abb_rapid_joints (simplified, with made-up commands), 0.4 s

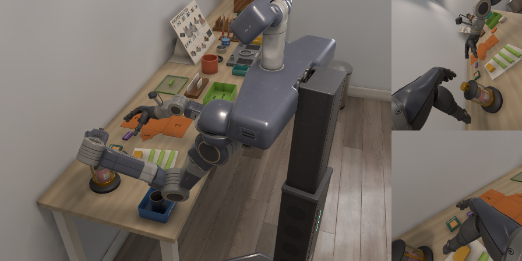R joints -3 23 -15 85 -1 -46 72, 639 -43 954, 44 66 -61, 83 -56 0, 96, tips 15 -12 123, 24 105 125, 6 107 126, -10 40 66, -21 39 60. L joints -1 37 33 94 40 -103 -79, 555 219 1033, 44 -16 -88, -41 84 -36, 96, tips 15 12 123, 21 -106 124, 4 -106 125, -13 -107 121, -27 -101 104. Torso joints 628. Base. Camera -313 935 1882, 44 -68 -59, -85 -52 -4
T_ROB_R: MoveAbsJ [-2.5,22.7,-14.5,84.8,-0.6,-46.1,72.1], v10, fine, tool0;
T_ROB_R: g_MoveTo 96.0;
T_ROB_R: Set_thumb [14.6,-12.3,122.9];
T_ROB_R: Set_index [23.8,104.9,124.6];
T_ROB_R: Set_middle [5.9,106.6,125.7];
T_ROB_R: Set_ring [-9.9,40.1,66.2];
T_ROB_R: Set_little [-21.3,38.7,59.7];
T_ROB_L: MoveAbsJ [-1.3,37.1,33.2,93.7,40.0,-102.9,-79.3], v10, fine, tool0;
T_ROB_L: g_MoveTo 96.0;
T_ROB_L: Set_thumb [14.9,12.3,123.0];
T_ROB_L: Set_index [20.7,-105.9,123.8];
T_ROB_L: Set_middle [3.7,-106.1,125.1];
T_ROB_L: Set_ring [-12.6,-107.2,121.5];
T_ROB_L: Set_little [-27.0,-101.4,103.8];
Set_torso [628.3];
Set_base [0.0,0.0,0.0];

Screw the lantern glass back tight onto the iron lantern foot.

T_ROB_R: MoveAbsJ [-2.5,22.8,-14.5,84.6,-0.6,-46.0,72.1], v10, fine, tool0;
T_ROB_R: Set_thumb [14.6,-12.4,123.5];
T_ROB_R: Set_index [23.8,105.4,124.4];
T_ROB_R: Set_middle [5.9,106.8,125.7];
T_ROB_R: Set_ring [-9.9,40.1,65.9];
T_ROB_R: Set_little [-20.6,38.8,59.2];
T_ROB_L: MoveAbsJ [-6.1,22.6,40.2,108.8,47.2,-89.6,-79.5], v200, fine, tool0;
T_ROB_L: Set_thumb [14.9,12.5,122.6];
T_ROB_L: Set_index [20.8,-106.1,123.8];
T_ROB_L: Set_middle [3.8,-106.6,124.8];
T_ROB_L: Set_ring [-12.5,-106.7,121.1];
T_ROB_L: Set_little [-27.7,-104.5,101.8];
Set_base [0.1,0.0,0.0];
